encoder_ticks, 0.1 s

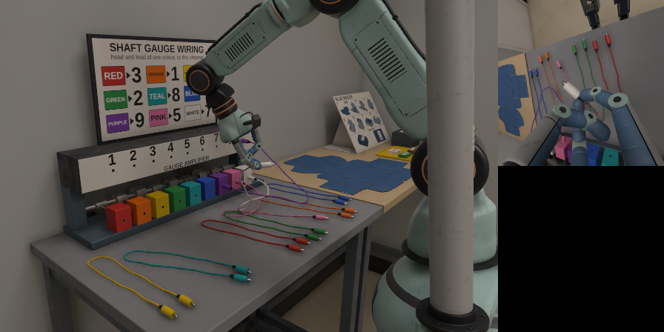R joints -11 22 95 -19 81 -30, 407 4 1036, -34 -37 -87, 56 66 -50, 14, tips 0 28 100, 10 1 143, -8 0 142. Torso joints 272. Base. Camera -174 737 1295, 62 -74 -27, -77 -64 1
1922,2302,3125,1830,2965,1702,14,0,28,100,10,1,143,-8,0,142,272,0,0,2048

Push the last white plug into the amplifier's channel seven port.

1916,2275,3151,1758,2920,1534,0,0,28,100,-4,0,136,6,-1,135,272,0,0,2048
